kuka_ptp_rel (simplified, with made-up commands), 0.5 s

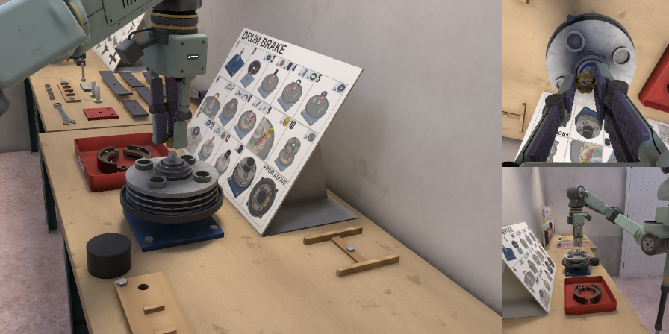R joints 55 108 -64 111 -63 106 -155, 625 37 161, 0 0 -100, -63 77 0, 21. Torso joints 568. Base. Camera 672 -670 410, 9 92 -39, 100 -7 7

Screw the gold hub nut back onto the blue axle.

PTP_REL {A1 -1.12, A2 -0.99, A3 -0.43, A4 0.76, A5 -0.75, A6 -0.09, A7 -2.86}
GRIP(10.5)
